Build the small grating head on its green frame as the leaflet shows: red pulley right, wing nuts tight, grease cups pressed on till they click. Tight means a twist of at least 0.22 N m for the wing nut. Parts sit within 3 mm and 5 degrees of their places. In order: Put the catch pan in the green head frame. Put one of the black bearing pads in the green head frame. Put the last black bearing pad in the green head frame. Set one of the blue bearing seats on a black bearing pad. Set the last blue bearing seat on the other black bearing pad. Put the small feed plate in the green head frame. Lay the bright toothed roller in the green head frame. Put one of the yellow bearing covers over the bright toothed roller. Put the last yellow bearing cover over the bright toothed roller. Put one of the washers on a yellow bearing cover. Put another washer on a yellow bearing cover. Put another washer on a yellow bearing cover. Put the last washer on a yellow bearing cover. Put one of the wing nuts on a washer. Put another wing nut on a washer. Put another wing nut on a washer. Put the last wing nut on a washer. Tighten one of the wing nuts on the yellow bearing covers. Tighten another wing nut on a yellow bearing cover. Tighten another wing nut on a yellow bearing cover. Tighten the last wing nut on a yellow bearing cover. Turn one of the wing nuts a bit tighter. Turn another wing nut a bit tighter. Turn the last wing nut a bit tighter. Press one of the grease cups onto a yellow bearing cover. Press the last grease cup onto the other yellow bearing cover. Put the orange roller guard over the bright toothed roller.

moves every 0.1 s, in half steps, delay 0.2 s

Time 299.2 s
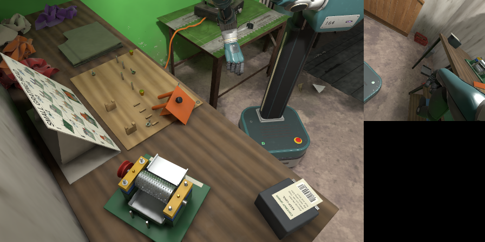C550 R559693483500600499529499404015t517526606i517568608m506544574r490540566l479539560e532579463

R502538500e500540500
R500540500e500540500
R500538500e500540500
R502538500e500538500
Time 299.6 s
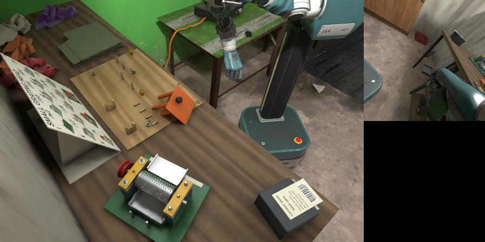C550 R559702483500600499529499404015t517526606i517568608m506544574r490540566l479539560e532588463

R502536502e500538500
R502538502e500540500
R502538502e500540500
R502540500e500542502
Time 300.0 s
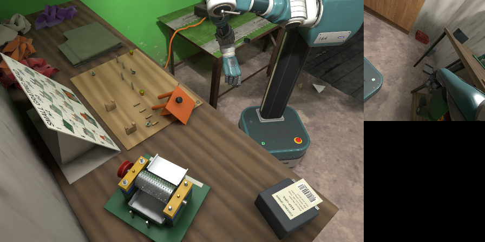C550 R558710483500600499529499404015t517526606i517568608m506544574r490540566l479539560e532597463

R502540500e500540500
R502542500e500542500
R502542500e500544500
R502540500e500542498
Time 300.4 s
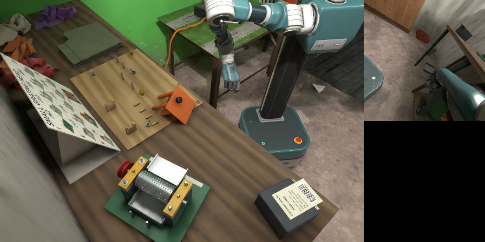C550 R559719483500600499529499404015t517526606i517568608m506544574r490540566l479539560e532605463

R500538502e500540500
R500540502e500540500
R502542500e500544500
R502542500e500544500
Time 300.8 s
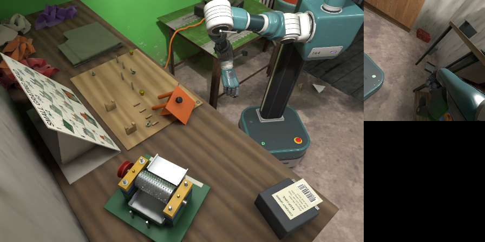C550 R559728483500600499529499404015t517526606i517568608m506544574r490540566l479539560e532614463

R502540500e500542500
R502540500e500540500
R502540500e500540500
R500538502e502540498
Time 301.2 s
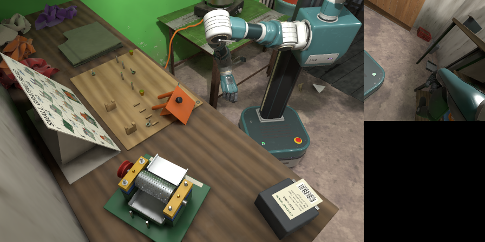C550 R559737483500600499529499404015t517526606i517568608m506544574r490540566l479539560e532623463

R500532502e504536494
R502524500e506530494
R502516500e502518498
hold
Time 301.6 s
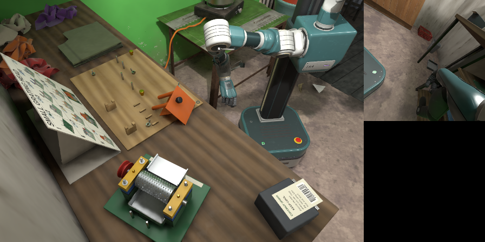C550 R558745483500600499529499404015t517526606i517568608m506544574r490540566l479539560e532632463

hold
hold
hold
R512524508500492500500
